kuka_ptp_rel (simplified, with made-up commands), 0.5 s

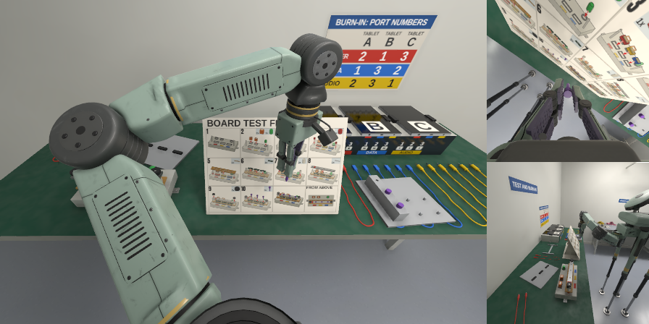R joints -45 112 67 113 62 102 68, 604 -115 205, 1 1 -100, 61 -79 0, 15. Torso joints 618. Base. Head 0 41. Camera 240 0 536, 75 0 -66, 0 -100 0

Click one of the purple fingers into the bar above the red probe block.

PTP_REL {A1 -16.84, A2 -3.10, A3 -2.73, A4 1.63, A5 1.20, A6 2.89, A7 14.05}
GRIP(0.1)
